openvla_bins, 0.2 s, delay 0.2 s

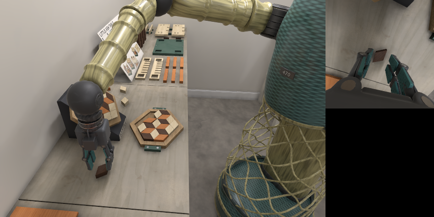R -194 161 676, -1 81 58, 100 0 0, 45. Base. Camera 584, 0 -81 -58

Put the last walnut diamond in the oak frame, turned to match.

128 136 135 128 131 130 102 128 128 128
